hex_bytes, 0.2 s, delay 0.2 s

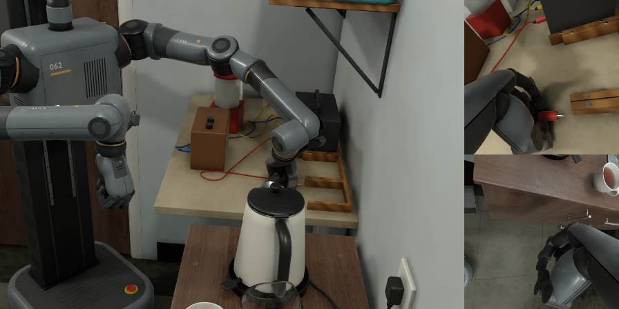R -254 693 1038, -51 82 27, 60 56 -57, 0, tips 17 39 107, 24 50 109, 6 44 69, -13 41 61. L 195 798 1305, 24 97 -4, 34 -12 -93, 5, tips 17 -31 108, 25 -61 109, 6 -44 75, -13 -40 67. Base. Camera 798, 2 48 88, 100 -5 0

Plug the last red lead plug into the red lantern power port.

800800800800800800FFF800800800800800800800800800800800800800800800800800800FFF8017E78017FD823802800800800800800800800800800
